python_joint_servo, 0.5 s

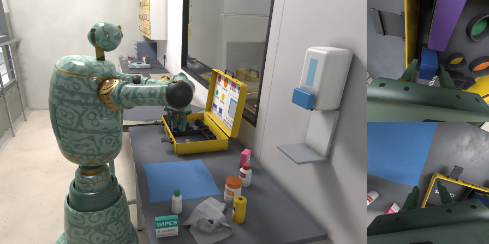R joints 130 67 -117 137 -113 99 -159, 360 -270 172, 1 0 -100, -26 97 0, 45. L joints 79 17 -77 91 110 -102 -4, 480 -9 72, -7 -25 -97, 96 -27 0, 50. Torso joints 274. Base. Camera -202 -1257 663, 47 80 -38, 87 -50 3
right.servo_j([2.275, 1.176, -2.046, 2.386, -1.964, 1.724, -2.774])
right.gripper.move(0.045)
left.servo_j([1.386, 0.292, -1.344, 1.584, 1.924, -1.774, -0.065])
left.gripper.move(0.050)
torso.move(0.274)
base.move(0.000, 0.000, 0.000)

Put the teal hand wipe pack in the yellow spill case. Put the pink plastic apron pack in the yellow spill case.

left.servo_j([1.505, 0.298, -1.335, 1.616, 2.064, -1.839, 0.011])
